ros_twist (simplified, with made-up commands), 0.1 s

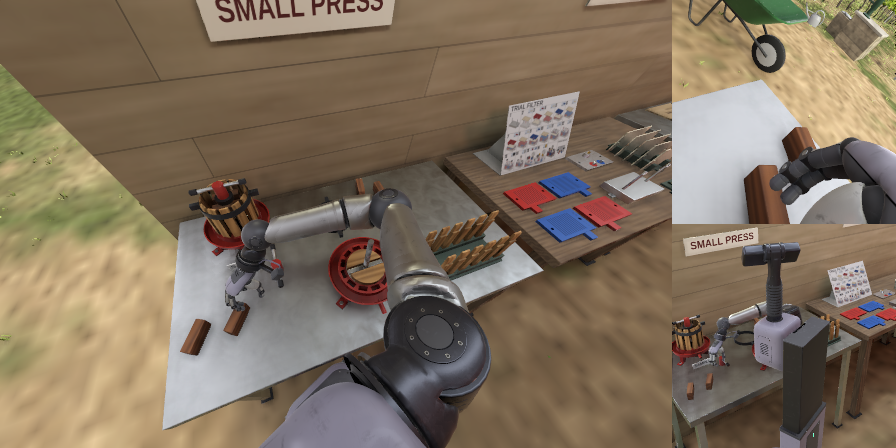R 408 -9 124, -19 -3 -98, 14 99 -6, 40, tips 13 13 104, 20 66 105, 5 66 105, -8 34 56. Base. Head -40 52. Camera 108 -50 710, 47 -39 -79, -64 -77 0

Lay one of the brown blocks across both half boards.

twist: {linear: {x: 0.115, y: 0.238, z: -0.003}, angular: {x: 0.07, y: -0.10, z: -1.07}}
gripper: {position: 0.041}
thumb: {thumb_x: 0.000, thumb_y: 0.000, thumb_z: 0.000}
index: {index_x: 0.000, index_y: 0.000, index_z: 0.000}
middle: {middle_x: 0.000, middle_y: 0.000, middle_z: 0.000}
ring: {ring_x: 0.000, ring_y: 0.000, ring_z: 0.000}
cmd_vel: {linear: {x: 0.000, y: 0.000}, angular: {z: 0.00}}
head: {pan: 0.00, tilt: 0.00}
